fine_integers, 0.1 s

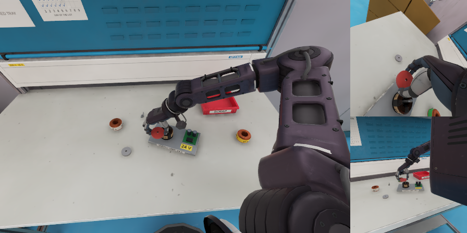R 445 -138 102, 0 0 -100, 56 83 0, 43, tips 13 11 105, 20 67 105, 5 67 105, -8 34 49, -18 33 44. Base. Head -28 48. Camera 120 -40 557, 59 -31 -74, -47 -88 0
44509,-13786,10172,9118,30044,-53,4345,1281,1078,10452,1996,6674,10539,507,6692,10539,-796,3358,4862,-1769,3333,4381,0,0,0,-4891,8369

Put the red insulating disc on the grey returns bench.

41709,-8867,8277,9136,30083,9,2857,1367,2381,10340,1980,6068,10518,505,5978,10423,-803,3364,4853,-1754,3382,4347,2,4,1,-4883,8368
